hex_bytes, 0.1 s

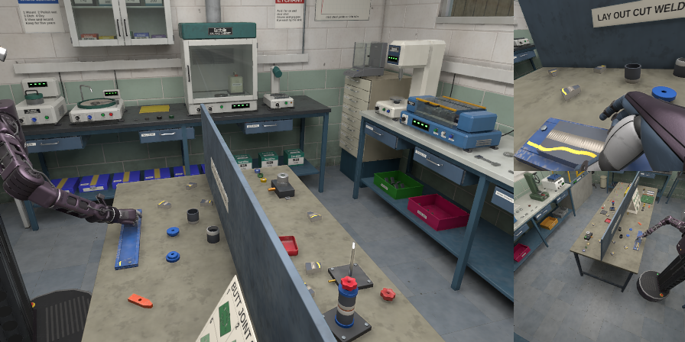R -536 770 1286, -17 70 70, 97 0 24, 46, tips 12 -1 105, 12 79 105, 5 37 60, -8 33 53, -18 33 48. Base. Camera 812, 0 40 92, 100 1 0

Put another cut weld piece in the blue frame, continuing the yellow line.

87F84C8007A98018546F2800800800800800800800800800800800800800800800800800800
